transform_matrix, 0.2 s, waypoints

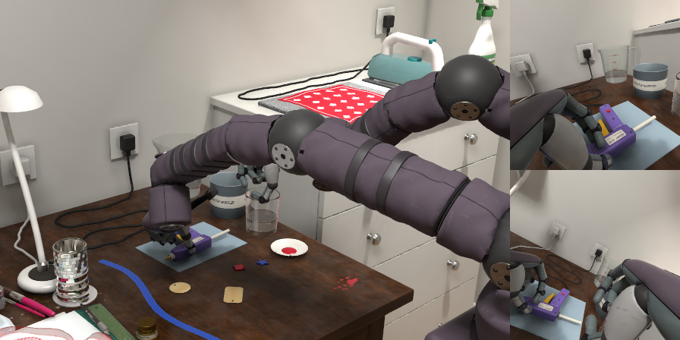R 760 63 139, 37 21 -91, 93 -3 37, 8, tips 16 25 121, 16 60 123, 7 35 80, -9 32 70, -22 32 62. L 827 179 34, 13 -50 -86, -98 6 -19, 13, tips 14 -17 142, 20 -38 132, 3 -53 140, -8 -23 76, -22 -25 70. Camera -341 1025 765, 70 -62 -36, -66 -75 3
right matrix: -0.049 0.927 0.372 0.760 0.978 -0.031 0.206 0.063 0.202 0.374 -0.905 0.139; gripper: 0.008; thumb: 0.016 0.025 0.121; index: 0.016 0.060 0.123; middle: 0.007 0.035 0.080; ring: -0.009 0.032 0.070; little: -0.022 0.032 0.062
left matrix: -0.146 -0.980 0.135 0.827 -0.866 0.060 -0.497 0.179 0.479 -0.189 -0.857 0.034; gripper: 0.013; thumb: 0.014 -0.017 0.142; index: 0.020 -0.038 0.132; middle: 0.003 -0.053 0.140; ring: -0.008 -0.023 0.076; little: -0.022 -0.025 0.070

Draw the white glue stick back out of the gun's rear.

right matrix: -0.133 0.926 0.353 0.742 0.971 0.051 0.232 0.055 0.197 0.374 -0.906 0.154; ring: -0.009 0.032 0.069
left matrix: -0.148 -0.980 0.134 0.827 -0.865 0.063 -0.497 0.168 0.479 -0.190 -0.857 0.030; gripper: 0.000; thumb: 0.013 -0.037 0.138; index: 0.020 -0.041 0.135; middle: 0.005 -0.038 0.131; little: -0.021 -0.025 0.070
